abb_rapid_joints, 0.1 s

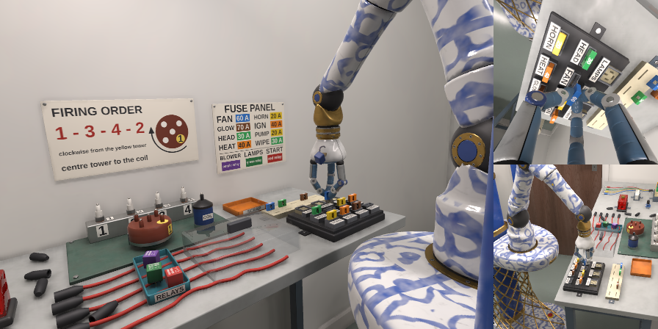R joints 7 16 15 123 -9 39 -3, 438 36 88, 5 -2 -100, 95 30 4, 0, tips 0 -10 144, 4 6 143, -6 5 143. Torso joints 542. Base. Camera -212 417 304, 96 -24 -17, -25 -97 -6
MoveAbsJ [7.1,16.2,15.3,122.7,-9.3,39.4,-2.8], vmax, fine, tool0;
g_MoveTo 0.3;
Set_thumb [0.0,-9.8,144.3];
Set_index [3.7,5.6,143.1];
Set_middle [-5.6,5.5,142.6];
Set_torso [542.0];
Set_base [0.0,0.0,0.0];

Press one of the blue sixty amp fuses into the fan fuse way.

MoveAbsJ [6.8,17.2,15.1,122.9,-9.7,38.5,-2.5], vmax, fine, tool0;
g_MoveTo 46.4;
Set_thumb [0.0,24.1,117.3];
Set_index [-30.9,-17.7,100.4];
Set_middle [30.0,-16.9,101.9];
